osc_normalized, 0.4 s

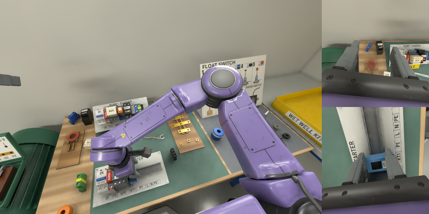R 321 28 61, 0 -21 -98, -100 0 0, 39. L 553 337 370, 75 -16 -64, -20 -98 0, 64. Base. Camera 128 -22 588, 67 -19 -72, -27 -96 0

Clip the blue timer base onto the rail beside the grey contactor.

[-0.006, 0.072, -0.037, 0.000, 0.000, -0.014, 0.38, 0.000, 0.000, 0.000, 0.000, 0.000, 0.000, -0.36, 0.000, 0.000, 0.000]
